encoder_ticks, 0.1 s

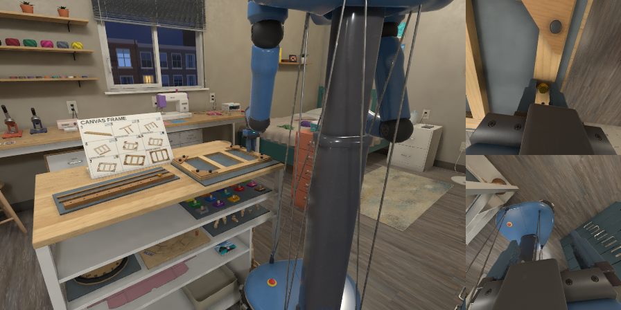R joints -4 -32 138 0 -107 4, 235 -205 115, 0 0 -100, 0 -100 0, 94. L joints -5 16 79 0 -95 34, 534 177 42, 0 0 -100, 49 -87 0, 27. Torso joints 747. Base. Camera -859 449 472, 94 -11 -31, -12 -99 -1
2003,1686,3621,2048,835,2095,94,1994,2230,2951,2050,964,2434,27,747,0,0,2048

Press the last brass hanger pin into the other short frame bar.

2003,1686,3621,2048,836,2095,94,1994,2230,2950,2050,964,2435,27,747,0,0,2048
